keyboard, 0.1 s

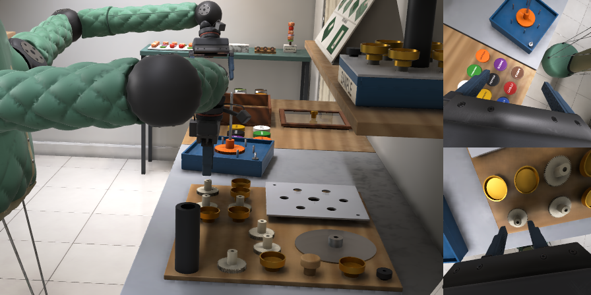R -19 471 1494, 0 100 0, -6 0 -100, 44. L -18 347 2053, 9 87 -48, -98 0 -19, 110. Base. Camera 547, 1 27 96, 100 -3 0

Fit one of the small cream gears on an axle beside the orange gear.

R> f3 s1
